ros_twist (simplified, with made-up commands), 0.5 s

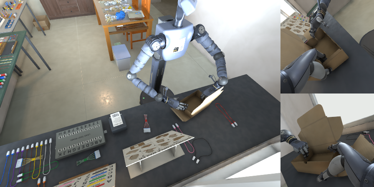R 458 -104 68, 7 91 -42, 96 5 27, 96, tips 15 -11 123, 21 104 125, 4 105 125, -13 107 121, -28 103 103. L 496 120 43, 3 2 -100, -2 100 1, 3, tips 18 -35 123, 22 -54 123, 6 -53 122, -10 -43 54, -22 -42 50. Base. Camera 848 -732 1012, -54 28 -80, 44 90 2

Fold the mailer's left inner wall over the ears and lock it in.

right_twist: {linear: {x: 0.000, y: 0.000, z: 0.000}, angular: {x: 0.00, y: 0.00, z: 0.00}}
right_gripper: {position: 0.096}
right_thumb: {thumb_x: 0.000, thumb_y: 0.000, thumb_z: 0.000}
right_index: {index_x: 0.000, index_y: 0.000, index_z: 0.000}
right_middle: {middle_x: 0.000, middle_y: 0.000, middle_z: 0.000}
right_ring: {ring_x: 0.002, ring_y: 0.000, ring_z: 0.000}
right_little: {little_x: 0.000, little_y: 0.004, little_z: -0.001}
left_twist: {linear: {x: 0.000, y: 0.002, z: 0.000}, angular: {x: 0.05, y: 0.00, z: 0.00}}
left_gripper: {position: 0.000}
left_thumb: {thumb_x: -0.002, thumb_y: 0.013, thumb_z: 0.008}
left_index: {index_x: 0.002, index_y: -0.007, index_z: 0.002}
left_middle: {middle_x: 0.000, middle_y: -0.005, middle_z: 0.004}
left_ring: {ring_x: 0.000, ring_y: 0.000, ring_z: 0.000}
left_little: {little_x: 0.000, little_y: 0.000, little_z: 0.000}
cmd_vel: {linear: {x: 0.000, y: 0.000}, angular: {z: 0.000}}
